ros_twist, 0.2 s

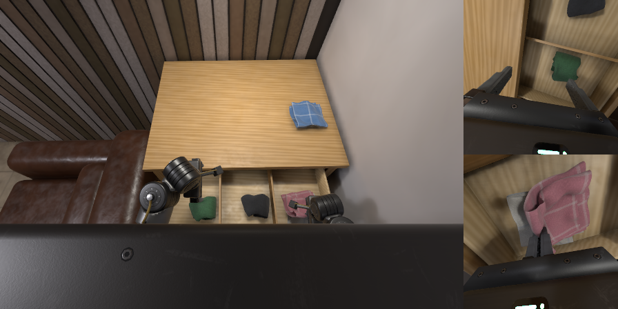R 277 -303 752, 6 -8 -99, 100 -3 7, 3. L 368 113 891, 26 -7 -96, -96 -2 -26, 110. Base. Head 0 62. Camera 114 0 1578, 47 0 -88, 0 -100 0

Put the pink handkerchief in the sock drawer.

right_twist: {linear: {x: -0.002, y: -0.001, z: -0.005}, angular: {x: 0.00, y: 0.00, z: 0.00}}
right_gripper: {position: 0.000}
left_twist: {linear: {x: 0.000, y: 0.000, z: 0.000}, angular: {x: 0.00, y: 0.00, z: 0.00}}
left_gripper: {position: 0.110}
cmd_vel: {linear: {x: 0.000, y: 0.000}, angular: {z: 0.00}}
head: {pan: 0.00, tilt: 0.00}
